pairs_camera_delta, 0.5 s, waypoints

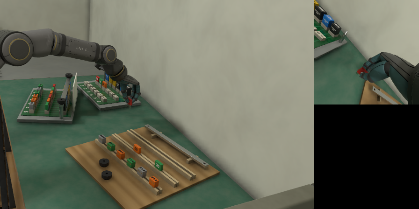R -103 -17 1273, -7 90 42, 85 -17 50, 5, tips 13 32 104, 20 49 105, 5 49 105. Base. Camera 590, 11 -91 -39

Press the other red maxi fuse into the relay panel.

position x=+0 y=+0 z=+0 rotation rx=-0.1 ry=+0.0 rz=-0.1 grip=-5 thumb thumb_x=+1 thumb_y=+10 thumb_z=-3 index index_x=-1 index_y=-4 index_z=-1 middle middle_x=+0 middle_y=-5 middle_z=-2 | base forward=+5 left=+91 turn_left=+0.1
